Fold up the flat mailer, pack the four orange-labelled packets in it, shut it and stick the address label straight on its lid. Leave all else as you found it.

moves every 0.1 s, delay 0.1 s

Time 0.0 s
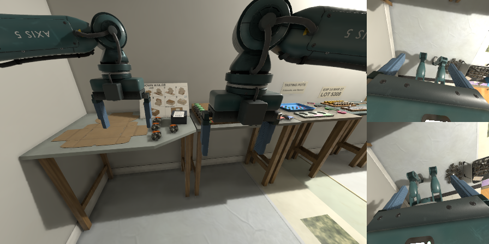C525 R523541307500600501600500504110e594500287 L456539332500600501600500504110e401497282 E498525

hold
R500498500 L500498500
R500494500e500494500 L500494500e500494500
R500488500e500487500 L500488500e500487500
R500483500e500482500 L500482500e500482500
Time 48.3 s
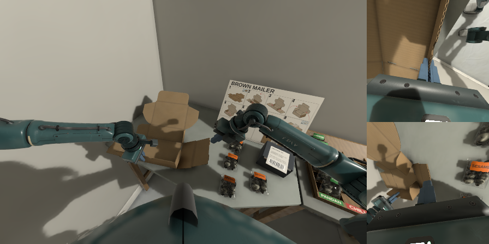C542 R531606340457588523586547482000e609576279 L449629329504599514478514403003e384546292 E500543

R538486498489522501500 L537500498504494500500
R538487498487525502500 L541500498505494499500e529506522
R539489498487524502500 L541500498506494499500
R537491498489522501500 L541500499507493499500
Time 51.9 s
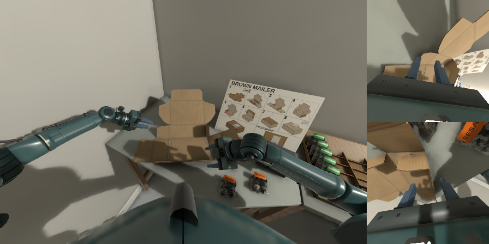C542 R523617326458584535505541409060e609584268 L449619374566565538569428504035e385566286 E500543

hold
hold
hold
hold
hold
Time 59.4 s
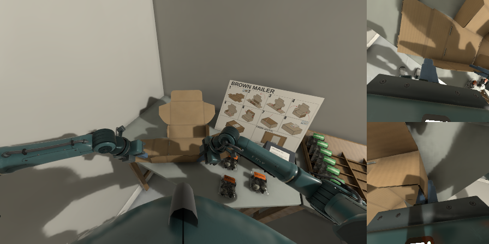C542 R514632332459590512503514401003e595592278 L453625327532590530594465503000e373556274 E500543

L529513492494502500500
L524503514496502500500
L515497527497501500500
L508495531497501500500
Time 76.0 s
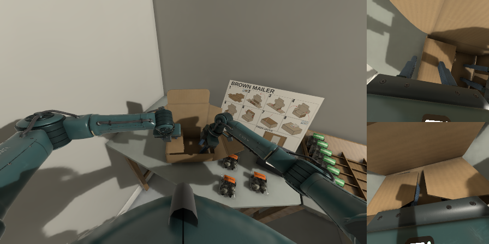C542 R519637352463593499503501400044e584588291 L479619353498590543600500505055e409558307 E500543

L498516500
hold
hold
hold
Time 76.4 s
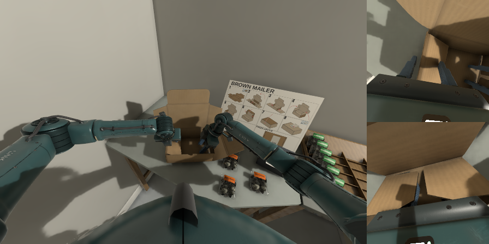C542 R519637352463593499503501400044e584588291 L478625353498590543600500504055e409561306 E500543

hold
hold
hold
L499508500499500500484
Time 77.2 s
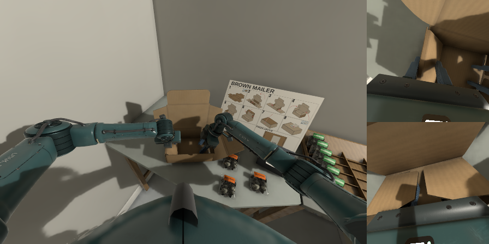C542 R519637352463593499503501400044e584588291 L478629352499591542600499504039e410563305 E500543

L499516501e503504500
L499511501
hold
hold
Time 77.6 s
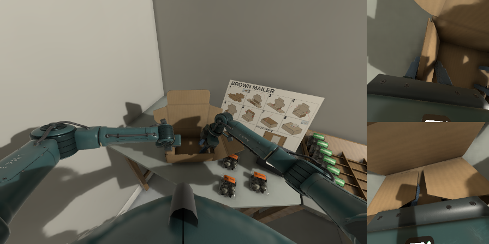C542 R519637352463593499503501400044e584588291 L478635352499591542600500504039e411565305 E500543

hold
L497501501500499500461
L495501501
L495501501
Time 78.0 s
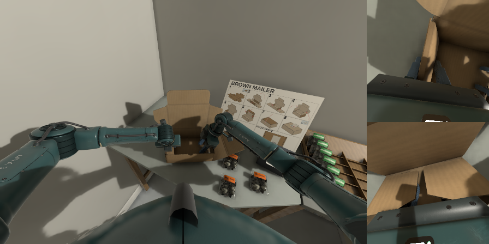C542 R519637352463593499503501400044e584588291 L477635352498591542600500505031e411565305 E500543

L496501500
L496502500
L497502500
L500502500
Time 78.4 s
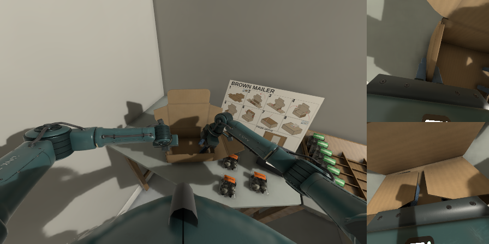C542 R519637352463593500503501400045e584588291 L475635352498591542600499505009e408565304 E500543

hold
hold
L501509500500501500509
L501516500
L500519500500500499500
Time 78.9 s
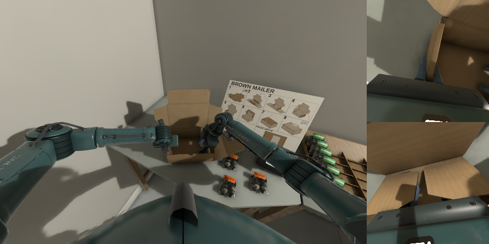C542 R519637352463593500503501400045e584588292 L475636352497590543600501505010e409565304 E500543

L500519500
L500519500
L500519501
L500519501
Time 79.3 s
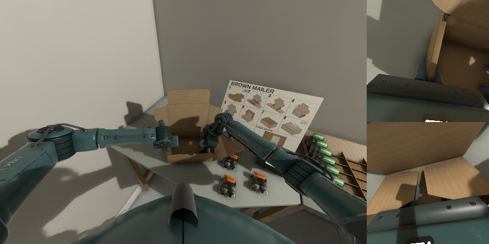C542 R519637353463593500503501400045e583588292 L475637353498591541600500505010e409566305 E500543

hold
hold
hold
hold
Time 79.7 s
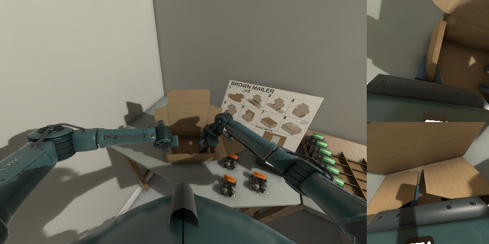C542 R519637353463593500503501400045e583588292 L475637353498591541600500505010e409566305 E500543

hold
hold
hold
hold
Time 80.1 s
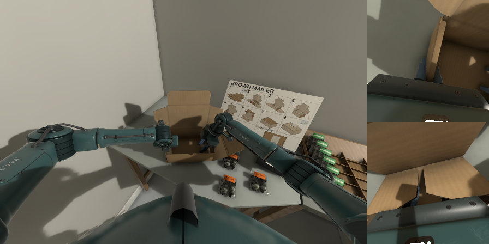C542 R519637353462593500503501400045e583588292 L475637353498591541600500505010e409566305 E500543

R499490499499500500494 L500512501502500500504
R498473498 L500506501
R501455496500500500494 L500504502
R506451489500499500500
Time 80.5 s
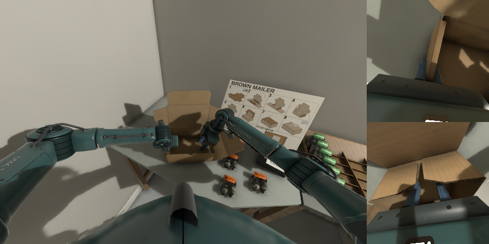C542 R518629351463593499503501400035e585586292 L475637351498592540600500505009e409566304 E500543

R513456487503495499494
R519466487508490499500
R523476490514483498494
R526485493518478497500
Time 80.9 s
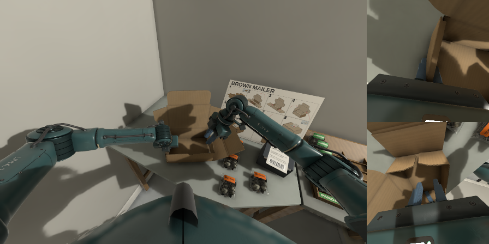C542 R525611345464593504514510402024e594580291 L475637352498592540600500505009e409566304 E500543

R531490495520475497500
R536491496521475497500
R540494497521475497500
R540497500520474496500 L500504502
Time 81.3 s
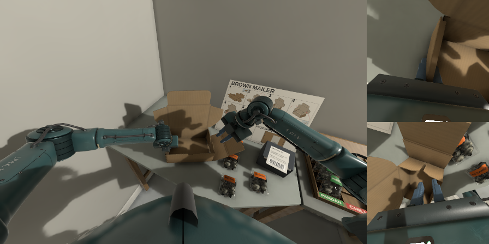C542 R539606343464591520549537421022e608575281 L475637352498592540600500505009e409566304 E500543

R540500506520474494500
R541504511519474492500
R543508517518474492500
R545510524519473492500
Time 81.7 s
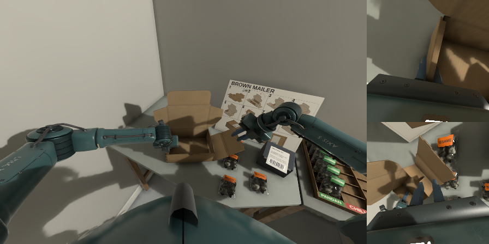C542 R557606346462587532577549459022e620567268 L475637352498592540600500505009e409566304 E500543

R545513529519474492500
R542515529517476492500
R526510518511485495500
R508504506
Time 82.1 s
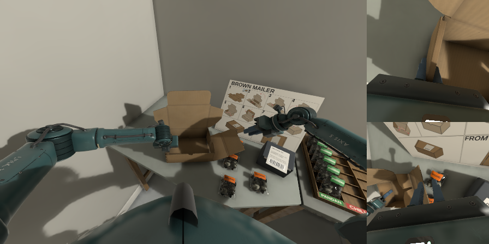C542 R576611357458582540589545502022e622565264 L475637352498592540600500505009e409566304 E500543

hold
hold
hold
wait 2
R499501501
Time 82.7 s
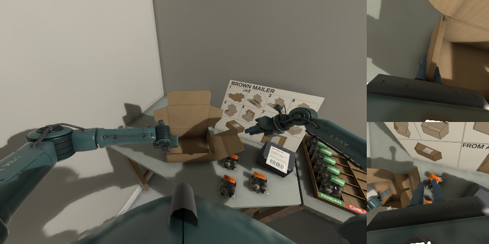C542 R576611358458581541590544504022e622566264 L475637352498592540600500505009e409566304 E500543

hold
hold
hold
R494522500500501502494
R486540499500502505500
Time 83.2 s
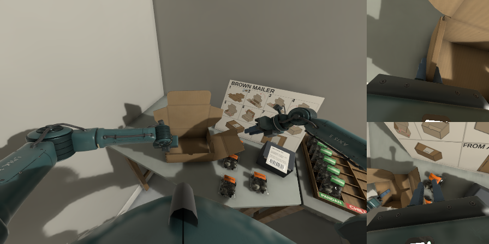C542 R576612358458581541590544504022e622566264 L475637352498592540600500505009e409566304 E500543

R477535498500501505494
R469516499500500502494
R464489499500500497496e492507510
R460467499500500492497
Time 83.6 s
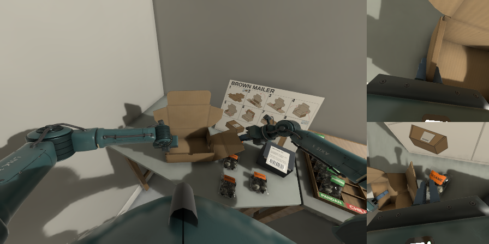C542 R567624358455579541587549503008e618573265 L475637352498592540600500505009e409566304 E500543

R452466498499499485500
R451472499499500482500
R466485499500500488500
hold
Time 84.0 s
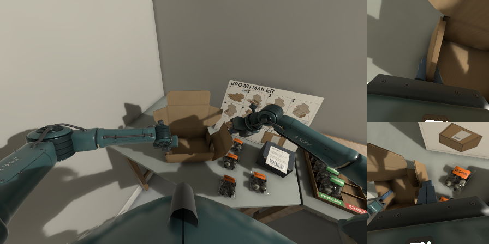C542 R549610357471586541595531503001e612573277 L475637352498592540600500505009e409566304 E500543

hold
hold
hold
hold
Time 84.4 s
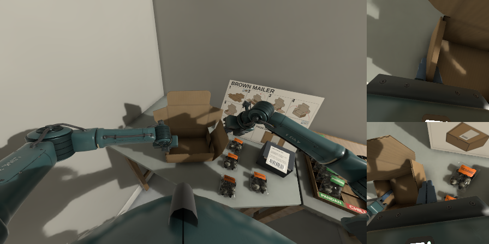C542 R546609357474587542596528503001e610574279 L475637352498592540600500505009e409566304 E500543

hold
hold
R500500501
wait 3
R496497500500499487540
R491493500501499476540
R483493501501500479540
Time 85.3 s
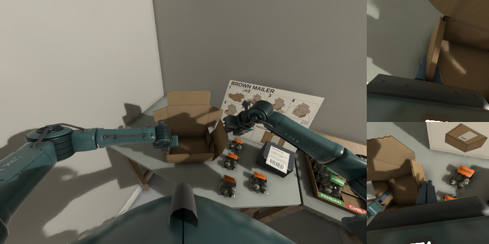C542 R545609357480589541598521503005e608573282 L475637352498592540600500505009e408566304 E500543

R480496500500500489540
R479501500500500495500
R479504500
R479509500
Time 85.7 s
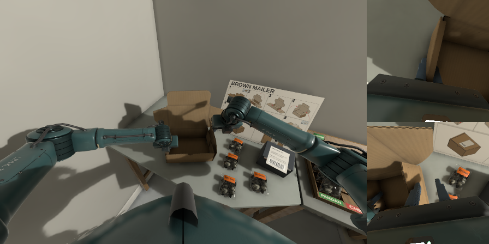C542 R537607356499590543600500504041e599573292 L475637352498592540600500505009e409566304 E500543

R480512500
R483516499e487511502
R485519499
R490521500
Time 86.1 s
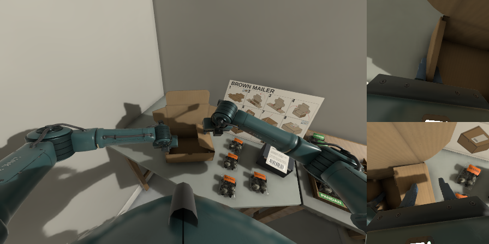C542 R530611356500590543600499503054e593577294 L475637352498592540600500505009e408566304 E500543

R495522500
R499523500
R501523500
R502515501
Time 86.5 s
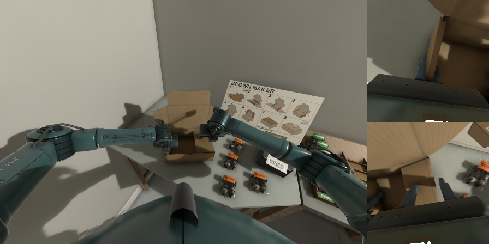C542 R527620356499590543600500504054e591580293 L475637352498592540600500505009e409566304 E500543

hold
hold
hold
R501508500499500500494
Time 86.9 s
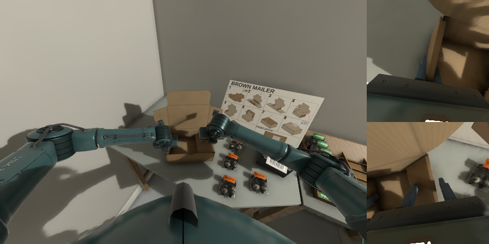C542 R527623356498590543600500504054e591581292 L475637352498592540600500505009e409566304 E500543

R501515499
R501518499500500500494
R501518500500500499494
R501518500500500499494
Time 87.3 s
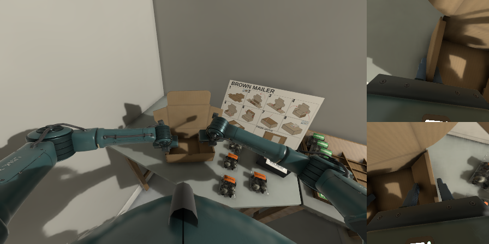C542 R527628356498591542600501504046e591583291 L475637352498592540600500505009e409566304 E500543

R501516501500500500496
R501510501
hold
hold
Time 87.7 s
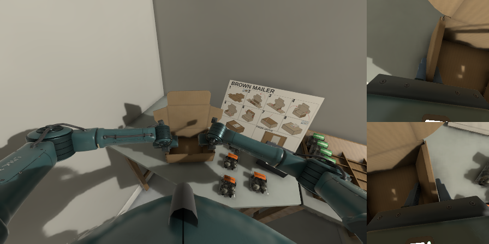C542 R527634356498591542600500504039e590584290 L475637352498592540600500505009e409566304 E500543

hold
R503501501500500499461
R505501501
R504500500500500500500e502502497
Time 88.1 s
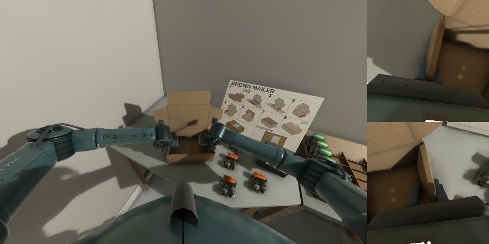C542 R528634356498590543600500504031e590584290 L475637352498592540600500505009e409566304 E500543

R505501500
R504503500
R503503500
R500503500
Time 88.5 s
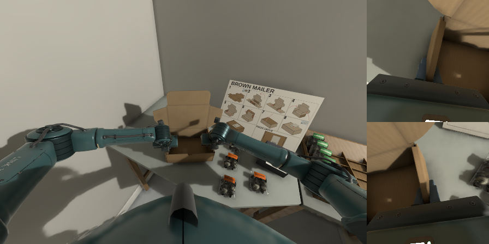C542 R530634356498590543600501504009e592584289 L475637352498592540600500505009e409566304 E500543

hold
hold
R500509500499500500509
R500515500
R500518500
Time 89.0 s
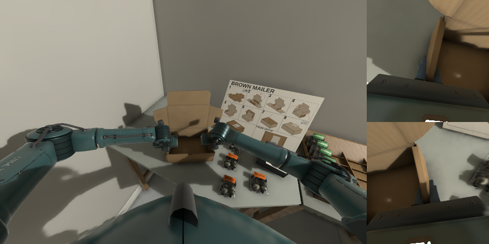C542 R530634356498590543600500504009e592584289 L475637352498592540600500505009e409566304 E500543

R500519500
R501519500
hold
hold
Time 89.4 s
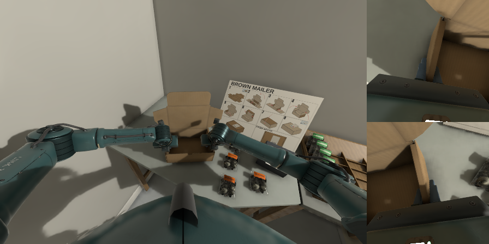C542 R530636357498591541600500504010e592585290 L475637352498592540600500505009e409566304 E500543

hold
hold
R501518501502500500540 L502504501503500500526
R501518501502500500540
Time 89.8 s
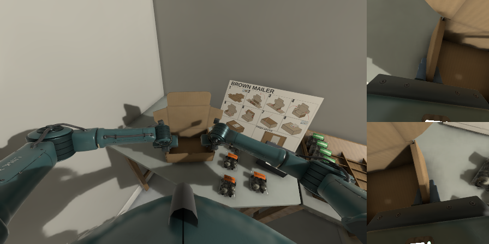C542 R530636357498591541600500504009e592585290 L475637352498592540600500505009e409566304 E500543

R501518501501500499540
R501518501501500499540
R501518502502500500540
R501518502502500500540
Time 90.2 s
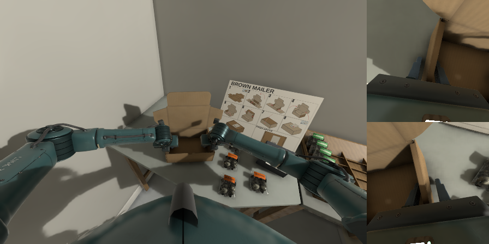C542 R530636356498591540600500504041e592585290 L475637353498591541600500505035e409566304 E500543

hold
hold
hold
hold
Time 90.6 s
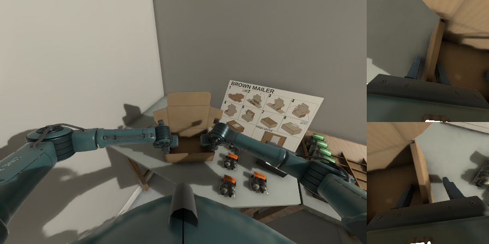C542 R530636356497591540600501504077e592585290 L475637353498591542600500505035e409566304 E500543

R502509501 L501498498
R502494498 L501484493e494490501
R503475494 L499466492501502500500e490481502
R503454490503501500500 L497451493500505501500e486474502
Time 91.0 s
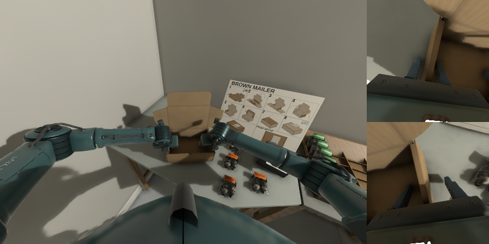C542 R531635355498592540600500504081e592584288 L475634350498591541600500505035e408565303 E500543

R508450486496504501500 L489452496498512502500e480471498
R519456484486510503500 L480462501495523503500
R528470479480515504500 L472469505495530502500
R535489471478517503500e515494491 L469472505497532500500
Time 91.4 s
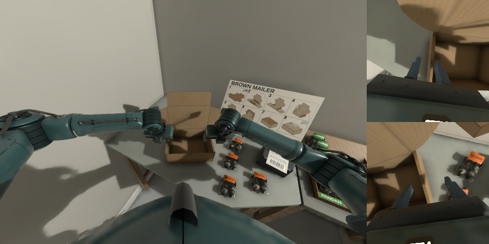C542 R535615349499594533600502497081e597577290 L470614349503592538599503485035e399553302 E500543

R538508467480517502500 L468474505499532499500
R536522466485515501500 L467476507500532497500
R529525472490511500500 L464480508500532496500
R518520482494507500500 L461485509500532496500
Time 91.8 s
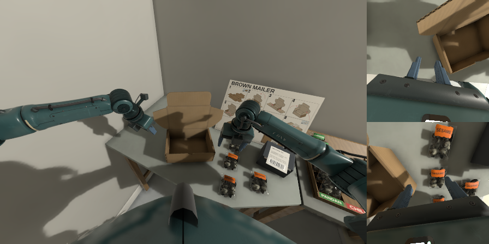C542 R551617336500600506596502472081e606576283 L456603351521593529581500441035e383545291 E500543

R509513491497504500500 L470490507500526498500
L486497503500513499500
L498500500
hold
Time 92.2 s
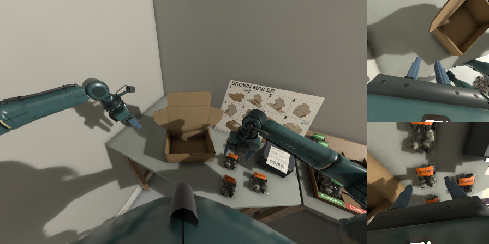C542 R556623331500600500594500465081e609576278 L444598353534592519556497417035e378544285 E500543

hold
hold
R500501500
L500501499
hold
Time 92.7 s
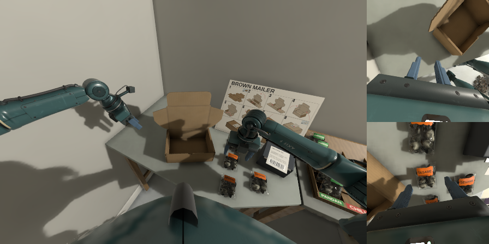C542 R556623331500600500594500465081e609576278 L444598353533592519556497417035e378544285 E500543

hold
hold
R499514502500505500500
R497528504500509500500
R498531502500507500500
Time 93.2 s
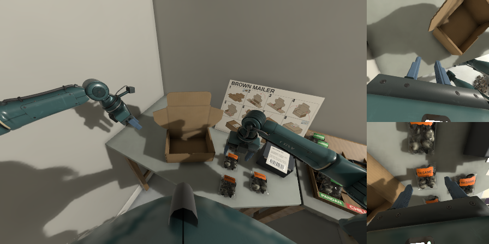C542 R556625332500600500593500462081e609577278 L444598353533592519556497417035e378544285 E500543

R500525501
R500514500
hold
hold
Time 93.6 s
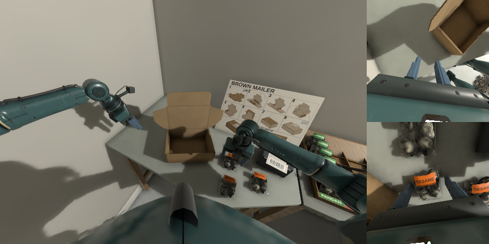C542 R555636332500600500590500456081e607581277 L444598353533592519556497417035e378544285 E500543

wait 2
R500500500500500500460
R500500500500500500460
R500500500500500500460
R500500500500500500467
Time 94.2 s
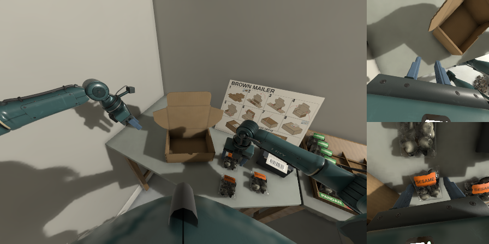C542 R555636332500600500590500457071e607581277 L444598353533592519556497417035e378544285 E500543

hold
hold
hold
R500500500500500500497
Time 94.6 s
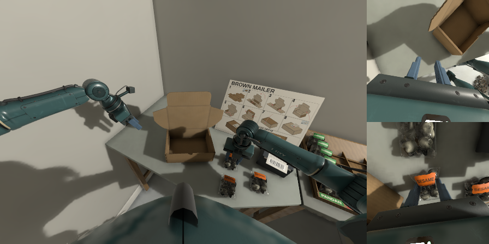C542 R555636332500600500590500457039e607581277 L444598353533592519556497417035e378544285 E500543

hold
hold
R500498500
R498485500
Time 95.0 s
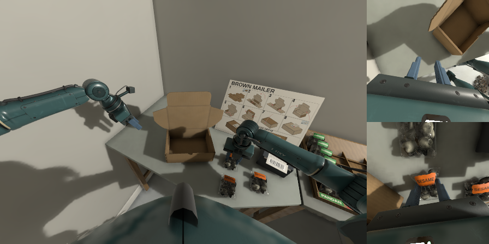C542 R555636332500600500590500457036e607581277 L444598353533592519556497417035e378544285 E500543

R496470500
R495463500
R496466500e498494508
R498479500
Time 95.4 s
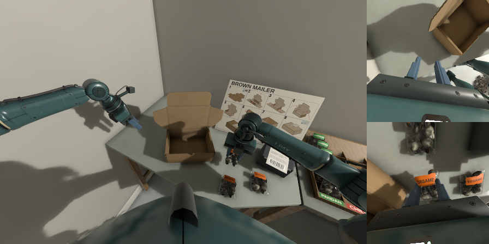C542 R554625332500600501590500457036e607578279 L444598353533592519556497417035e378544285 E500543

hold
hold
hold
hold
